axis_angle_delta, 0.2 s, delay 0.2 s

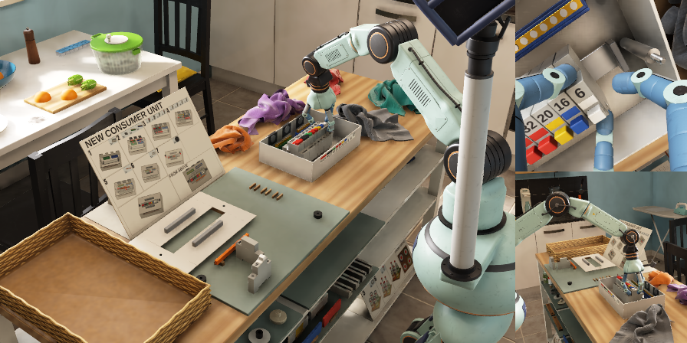R 568 -277 84, 0 -25 -97, -89 -45 12, 41, tips 0 -33 146, 17 10 143, -26 20 146. Base. Camera -331 1342 1074, 49 -68 -54, -81 -59 0

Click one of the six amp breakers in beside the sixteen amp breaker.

position: -1.5 4.6 5.5; rotation: 0.09 0.06 0.99 6.6; gripper: 5.8; thumb: 0.0 -0.5 0.0; index: 1.5 0.8 0.4; middle: -0.6 0.0 0.1
base: 0.0 0.0 0.0
